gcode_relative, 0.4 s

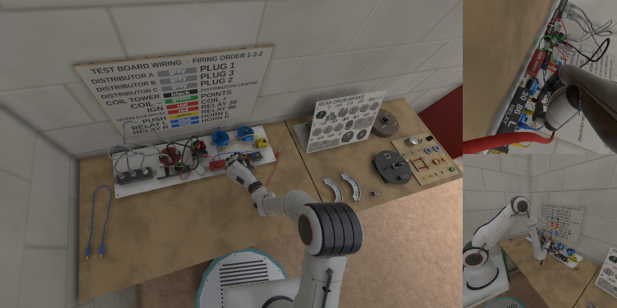R 722 61 81, 93 -23 -30, 25 97 3, 0, tips 24 51 155, 27 75 158, 10 64 89, -14 61 79, -31 59 72. Base. Camera 300 244 989, 42 -14 -89, -9 -99 11

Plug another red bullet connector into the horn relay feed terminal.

G91 G1 X-0.7 Y-0.3 Z-7.0 A0.0 B0.0 C0.0 S0.4
M100 (thumb) 1.5 5.1 -3.0
M100 (index) 1.2 -4.6 -3.7
